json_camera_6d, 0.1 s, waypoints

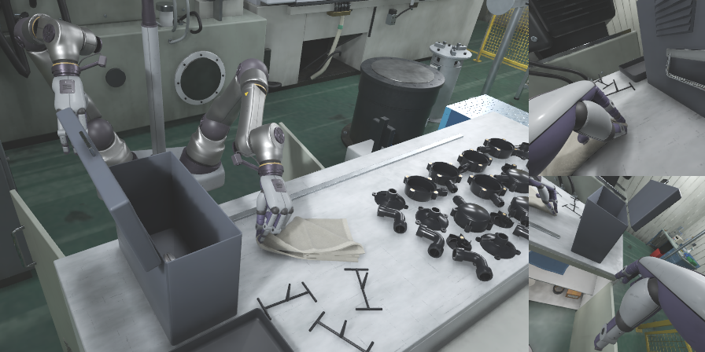R -470 -104 1095, -8 82 57, 29 57 -77, 106, tips 16 -12 136, 28 115 137, 6 116 138, -18 116 134. L -4 149 1053, -27 93 26, -51 -37 78, 0, tips 18 -41 138, 23 -57 139, 6 -32 81, -11 -28 70. Camera 764, 8 -82 -57
{"right": {"position": [-0.470, -0.104, 1.095], "rotation": [0.955, -0.106, 0.277, 0.287, 0.569, -0.770], "gripper": 0.106, "thumb": [0.016, -0.012, 0.136], "index": [0.028, 0.115, 0.137], "middle": [0.006, 0.116, 0.138], "ring": [-0.018, 0.116, 0.134]}, "left": {"position": [-0.004, 0.149, 1.053], "rotation": [-0.817, -0.078, -0.572, -0.510, -0.367, 0.778], "gripper": 0.000, "thumb": [0.018, -0.041, 0.138], "index": [0.023, -0.057, 0.139], "middle": [0.006, -0.032, 0.081], "ring": [-0.011, -0.028, 0.070]}}

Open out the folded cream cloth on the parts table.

{"right": {"position": [-0.470, -0.104, 1.095], "rotation": [0.955, -0.105, 0.278, 0.287, 0.569, -0.771], "gripper": 0.106, "thumb": [0.016, -0.012, 0.136], "index": [0.028, 0.115, 0.137], "middle": [0.006, 0.116, 0.138], "ring": [-0.018, 0.116, 0.134]}, "left": {"position": [-0.029, 0.126, 1.091], "rotation": [-0.817, -0.069, -0.573, -0.528, -0.311, 0.790], "gripper": 0.001, "thumb": [0.018, -0.059, 0.132], "index": [0.022, -0.040, 0.131], "middle": [0.005, -0.032, 0.078], "ring": [-0.011, -0.028, 0.070]}}
